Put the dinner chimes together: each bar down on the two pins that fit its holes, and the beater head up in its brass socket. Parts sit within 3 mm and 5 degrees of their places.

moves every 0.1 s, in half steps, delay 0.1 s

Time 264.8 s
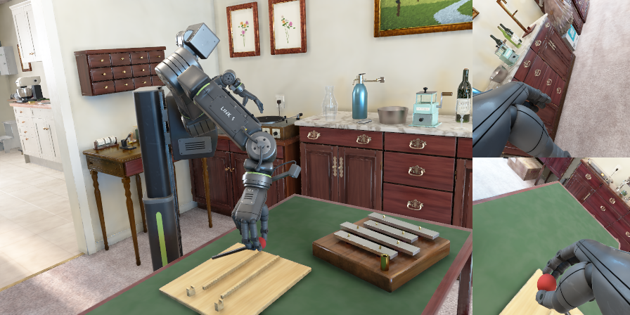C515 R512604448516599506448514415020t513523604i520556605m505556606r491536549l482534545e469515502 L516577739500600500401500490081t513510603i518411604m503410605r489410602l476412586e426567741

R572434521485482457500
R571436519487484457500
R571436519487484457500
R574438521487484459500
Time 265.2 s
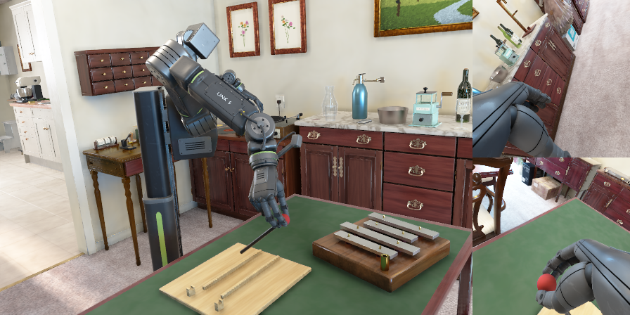C515 R525592452539592501461517409020t513523604i520556605m505556606r491536549l482534545e463510506 L516577740500600500401500490081t513510603i518411604m503410605r489410602l476412586e426567741

R576442521485484459500
R580446521485484457500
R582452523485482457500
R586460522485482457500
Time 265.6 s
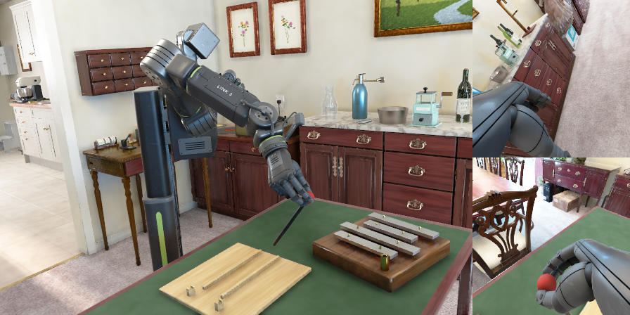C515 R540582455561579498474517405020t513523604i520556605m505556606r491536549l482534545e459509507 L516577740500600500401500490081t513510603i518411604m503410605r489410602l476412586e426567741

R588466522485482457500
R592474522485484457500e485594449
R594480522485484457500e490620443
R598486524485484457500e504638444
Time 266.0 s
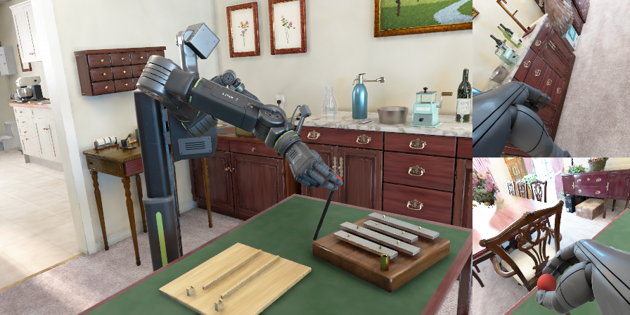C515 R557575459580560499490512401020t513523604i520556605m505556606r491536549l482534545e456524499 L516577740500600500401500490081t513510603i518411604m503410605r489410602l476412586e426567741

R602492525485484457500e527632454
R606498527488486465500e552608467
R604502527490490473500
R582512523493494484500
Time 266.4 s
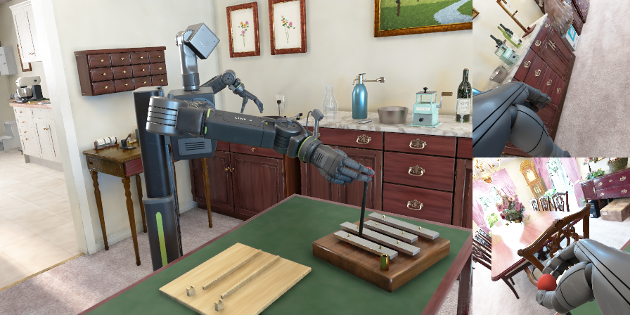C515 R576574463591541503500506400020t513523604i520556605m505556606r491536549l482534545e463543492 L516577739500600500401500490081t513510603i518411604m503410605r489410602l476412586e426567741

R551520515
R522518507
Rt500504499m500497499
hold
